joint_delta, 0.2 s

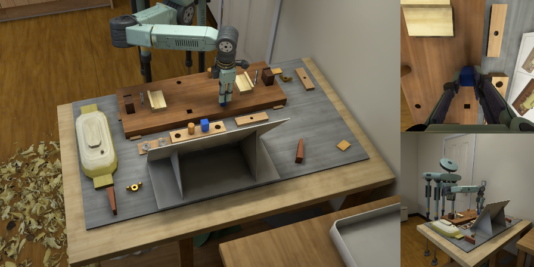R joints 51 107 -78 112 -70 94 -26, 655 62 104, 0 0 -100, 100 0 0, 25. Torso joints 579. Base. Camera 1603 -308 1120, -61 18 -78, 28 96 1

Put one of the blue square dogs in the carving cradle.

R500496495505495495502491 B500500500
